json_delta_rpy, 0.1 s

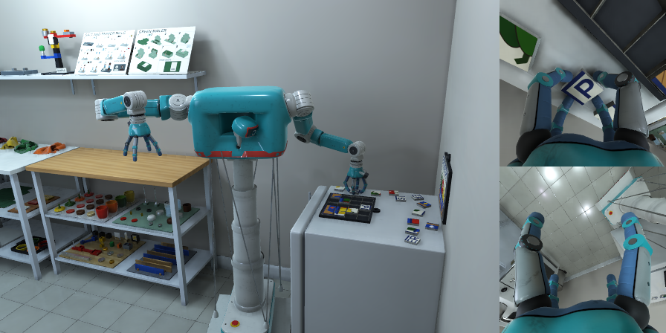R 335 -349 334, 0 0 -100, 0 100 0, 126, tips 0 -73 123, 72 0 123, 0 72 123, -72 0 123. L -100 543 12, 1 0 -100, 94 -34 1, 46, tips 0 29 123, 29 0 123, 0 -30 123, -30 0 123. Base. Camera 1764 307 756, -94 -15 -31, -14 99 -4

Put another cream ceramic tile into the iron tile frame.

{"left": {"grip": 0.22, "thumb": {"thumb_x": 0.0, "thumb_y": -1.4, "thumb_z": 0.0}, "index": {"index_x": 2.8, "index_y": 0.0, "index_z": 0.1}, "middle": {"middle_x": 0.0, "middle_y": 1.0, "middle_z": 0.1}, "ring": {"ring_x": 0.9, "ring_y": 0.0, "ring_z": 0.0}}}
